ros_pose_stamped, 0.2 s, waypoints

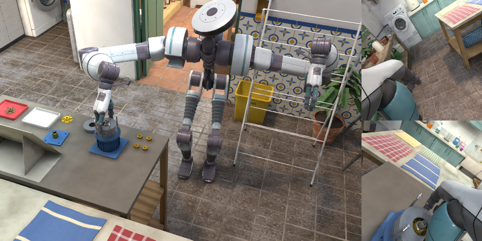R 704 -419 153, 0 0 -100, 99 -16 0, 62, tips 21 1 153, 21 112 155, 9 56 79. L 416 527 258, 0 0 -100, -100 0 0, 119, tips 21 14 152, 30 -130 154, 6 -130 154. Base. Camera 1956 128 1253, -77 -11 -63, -17 98 4
right_pose: {position: {x: 0.7037, y: -0.4191, z: 0.1533}, orientation: {x: -0.760, y: -0.650, z: 0.000, w: 0.001}}
right_gripper: {position: 0.0623}
right_thumb: {thumb_x: 0.0210, thumb_y: 0.0012, thumb_z: 0.1534}
right_index: {index_x: 0.0211, index_y: 0.1122, index_z: 0.1545}
right_middle: {middle_x: 0.0088, middle_y: 0.0557, middle_z: 0.0788}
left_pose: {position: {x: 0.4157, y: 0.5273, z: 0.2581}, orientation: {x: -0.707, y: 0.707, z: 0.000, w: 0.000}}
left_gripper: {position: 0.1190}
left_thumb: {thumb_x: 0.0214, thumb_y: 0.0135, thumb_z: 0.1519}
left_index: {index_x: 0.0299, index_y: -0.1296, index_z: 0.1536}
left_middle: {middle_x: 0.0058, middle_y: -0.1301, middle_z: 0.1545}
base: {forward: 0.0000, left: 0.0000, turn_left: 0.000}

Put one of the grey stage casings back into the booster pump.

right_pose: {position: {x: 0.7037, y: -0.4192, z: 0.1529}, orientation: {x: -0.759, y: -0.651, z: -0.001, w: 0.001}}
right_gripper: {position: 0.0775}
right_thumb: {thumb_x: 0.0209, thumb_y: -0.0102, thumb_z: 0.1533}
right_index: {index_x: 0.0210, index_y: 0.1251, index_z: 0.1544}
right_middle: {middle_x: 0.0088, middle_y: 0.0537, middle_z: 0.0878}
left_pose: {position: {x: 0.4159, y: 0.5273, z: 0.2583}, orientation: {x: -0.707, y: 0.707, z: 0.000, w: 0.000}}
base: {forward: 0.0002, left: 0.0001, turn_left: 0.000}
